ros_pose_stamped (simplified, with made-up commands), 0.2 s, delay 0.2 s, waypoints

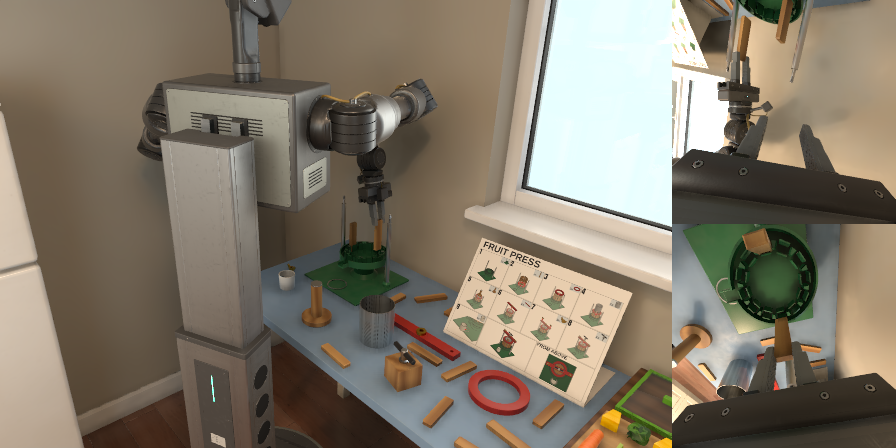R 516 -167 994, -9 -19 -98, 92 -40 0, 23. L 511 86 1106, 56 -80 -21, 82 57 0, 46. Base. Camera -985 -715 1667, 83 39 -40, 43 -90 1
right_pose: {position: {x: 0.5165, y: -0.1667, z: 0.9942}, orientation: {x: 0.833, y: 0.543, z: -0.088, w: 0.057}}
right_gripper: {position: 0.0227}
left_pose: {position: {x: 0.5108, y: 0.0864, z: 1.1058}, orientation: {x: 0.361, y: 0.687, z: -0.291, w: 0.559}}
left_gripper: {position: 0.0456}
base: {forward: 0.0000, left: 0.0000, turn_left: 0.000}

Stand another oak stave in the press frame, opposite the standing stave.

right_pose: {position: {x: 0.5159, y: -0.1652, z: 0.9712}, orientation: {x: 0.833, y: 0.544, z: -0.089, w: 0.057}}
right_gripper: {position: 0.0000}
left_pose: {position: {x: 0.5109, y: 0.0861, z: 1.1056}, orientation: {x: 0.360, y: 0.690, z: -0.292, w: 0.556}}
base: {forward: 0.0001, left: 0.0000, turn_left: 0.000}
